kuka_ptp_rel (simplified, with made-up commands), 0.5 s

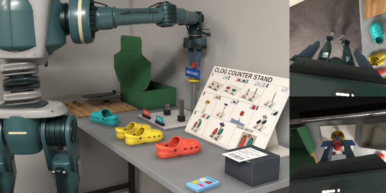R joints 97 72 -104 47 -83 86 -153, 429 -661 1051, 0 0 -100, -79 -61 0, 35. L joints 107 24 -100 132 -81 78 -75, 271 51 1077, 0 0 -100, 0 -100 0, 110. Torso joints 493. Base. Camera -1431 -455 1294, 98 1 -21, 1 -100 -1

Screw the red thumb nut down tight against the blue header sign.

R: PTP_REL {A1 -0.95, A2 0.28, A3 1.66, A4 0.44, A5 -0.83, A6 0.07, A7 39.95}
R: GRIP(24.7)
